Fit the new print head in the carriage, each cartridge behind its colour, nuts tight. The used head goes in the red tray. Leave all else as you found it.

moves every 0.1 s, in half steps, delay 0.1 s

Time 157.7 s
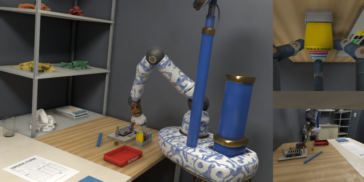C511 R529654691526586543449475582046t500466646i529518646m478512644e531531628

hold
Ri495490498
hold
R500502500
R500510500
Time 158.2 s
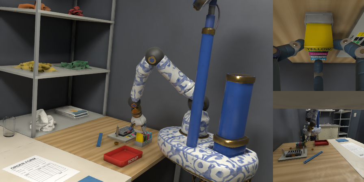C511 R529655691526586543448475582047t500466646i530518647m478512644e531531628

R500516500
R500520500
R502518501
R500510500
R500504500
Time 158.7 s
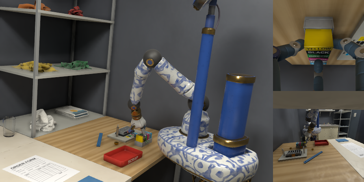C511 R529659692526586543449475582047t500466646i530518647m478512644e528534628

hold
hold
Rt500506499i495493498
Rt500502500i498498500
Rt500499500i501500500
Rt500499500i502500500m499501500
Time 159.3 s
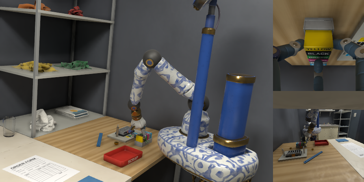C511 R529659691526587543449475582047t500465647i530518647m478512644e528534628

Rt500498500i502500500m498501500
Rt500498500i502501500m497502500
Rt500494500i505502500m492504501
Rt500489500i510505500m485509502
Rt500485500i513507500m481511503
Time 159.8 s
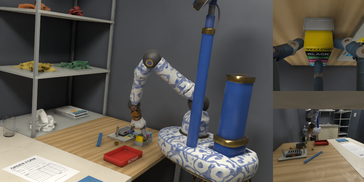C511 R529659692526587543449475582057t500460647i534520647m473515644e528535628

Rt500483500i515508500m480512502
Rt500487500i512507500m484509501
Rm490506500
hold
hold
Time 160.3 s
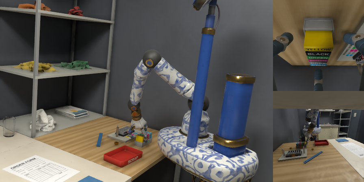C511 R529659691526586543448475582100t500441647i550529647m450529647e528535628

R500496500
R500480500
R500462500
R496458509498490503500
R487464523492474504500
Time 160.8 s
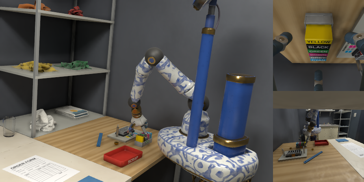C511 R528654691526587543448475582103t500440647i551530647m449530647e531531628

R479474543484452506500
R470482557478434507500
R464488565475426505500m499500500
R463488567475424502500
R461488570474422500500
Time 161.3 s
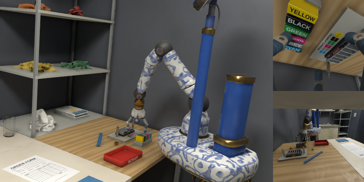C511 R521649704502594534415484549103t500440647i551530647m449530647e543521646

R460486572473420497500e590514643
R458486571473420494500
R457486570475420491500
R458490568477420487500
R461494563481424485500
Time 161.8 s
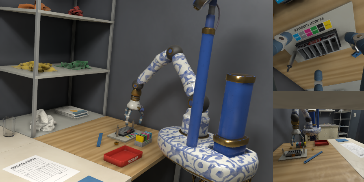C511 R510646722494599510402495483103t500440647i551530647m448530647e563527680

R472510546488446490500
R484522525494470494500
R492520509
hold
R500502500
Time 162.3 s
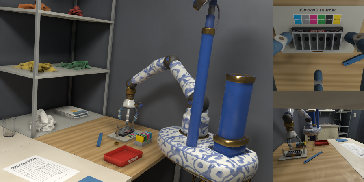C511 R505649730500600500413500452103t500440647i551530647m448530647e562541693

R501500498500500500500
hold
R500502500
R502522501
R503544502
R503560502
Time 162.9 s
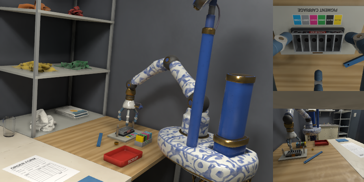C511 R506652730500600500413500451103t500440647i551530647m448530647e562542693

R502562501
R500552500
R500538500
R500522500
hold
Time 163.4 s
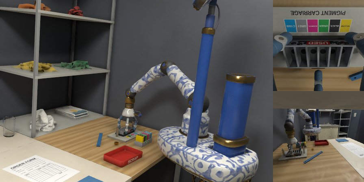C511 R506665731500600500413500451103t500440647i551530647m448530647e559551697

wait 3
Rt500502500i499499500m501500500
Rt500505500i497498500m504498500
hold
Ri497498500m504498500
Rt500502500i497498500m504498500
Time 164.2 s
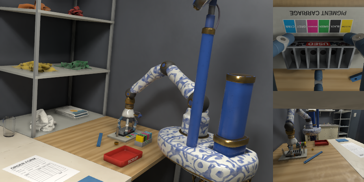C511 R506665730500600500413500451096t500445647i549528647m452528647e559551697

Ri496498500m504498500
Rt500502500i496498500m504498500
Rt500502500i496498500m504498500
Rt500503500i496498500m504498500
Rt500503500i496498500m499500500
Rt500505500i500500499m499500500
Rt500505500i501500500
Rt500505500
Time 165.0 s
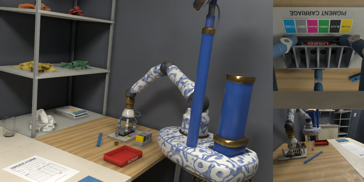C511 R506665730500600500413500451086t500451647i544525647m454526647e559551697

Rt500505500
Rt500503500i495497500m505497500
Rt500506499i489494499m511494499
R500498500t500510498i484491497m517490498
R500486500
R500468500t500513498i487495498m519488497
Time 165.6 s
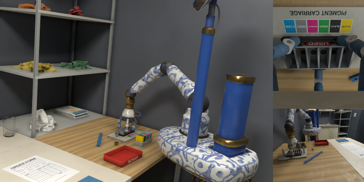C511 R506665730500600500413500452078t500455646i539521646m455526647e559551697

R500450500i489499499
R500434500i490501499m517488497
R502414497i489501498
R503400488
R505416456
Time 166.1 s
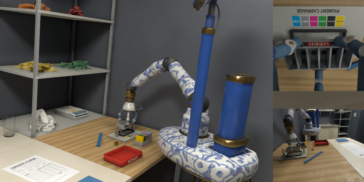C511 R506651730499600500412500452074t500458646i536518646m455527647e562542693

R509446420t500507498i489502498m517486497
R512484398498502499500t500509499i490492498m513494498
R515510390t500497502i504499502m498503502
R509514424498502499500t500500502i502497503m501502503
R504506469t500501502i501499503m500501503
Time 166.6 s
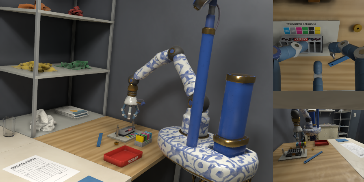C511 R508641708499600500412500452045t500469645i525515645m473515645e565526680

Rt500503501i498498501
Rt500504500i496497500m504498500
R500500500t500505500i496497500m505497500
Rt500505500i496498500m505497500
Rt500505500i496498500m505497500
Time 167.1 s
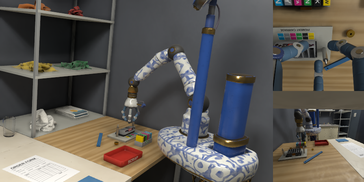C511 R509641706500600500412500453039t500472647i523513647m476514647e565526680

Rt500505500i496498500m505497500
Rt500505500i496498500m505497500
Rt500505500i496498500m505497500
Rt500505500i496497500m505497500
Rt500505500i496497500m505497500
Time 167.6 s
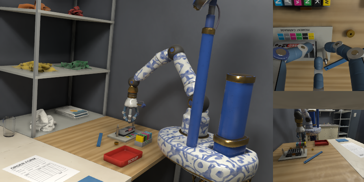C511 R509641706500600500412500453023t500481647i517510647m483510647e565526680

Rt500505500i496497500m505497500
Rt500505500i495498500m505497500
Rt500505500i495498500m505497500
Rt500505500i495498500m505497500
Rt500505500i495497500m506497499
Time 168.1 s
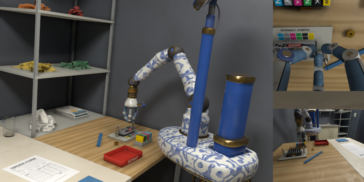C511 R509641706500600500412500453008t500489647i511507647m490506647e565526680

Rt500505500i495497500m505497499
R499500502t500496500i502501500m496502500
R497502512499500497500t500490499i508504499m491505499
R495504523497500493500t500484499i513507499m486508499
R494506527496500492500t500482500i516509500m484509500
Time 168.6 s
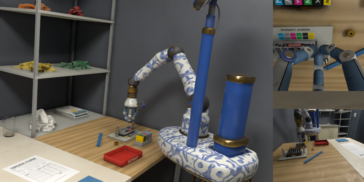C511 R508642708501600499412501453011t500486646i512507646m489507646e564528682

R494506527496500492500t500482500i517510500m483510500
R494506527496500492500t500482500i517510500m483510500
R494506527496500492500t500482500i517510500m483510500
R494506527496500492500t500482500i517510500m483510500
R494506527496500492500t500482500i517510500m483510500
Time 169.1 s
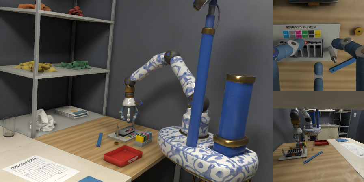C511 R507643715508600495412505453068t500457647i536521647m464521647e560535687

R494506527496500492500t500486500i514508500m486508500
R494506527496500492500t500491500
R494506527496498492500
R494506527496500492500i501501500
R494508527496500492500
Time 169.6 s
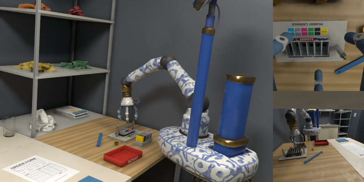C511 R506645722515598490413509452104t500440647i552530647m448530647e556544691

R492508526496500492500
R492506526496500492500
R494506527496500492500
R494506527496500492500
R495506526497498493500
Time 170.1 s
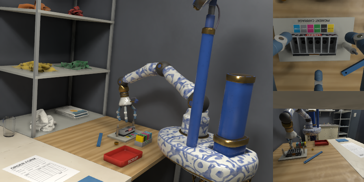C511 R504646729522596485413513452104t500440647i552530647m448530647e550556694

R497504515
R499502504501500498500
hold
hold
R505522496
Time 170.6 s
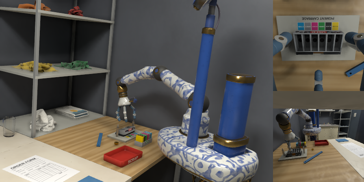C511 R504647732525596485414515451104t500440647i552530647m448530647e548560694

R512546493502500501500
R515560491
R517560489
R513550492
R511536495
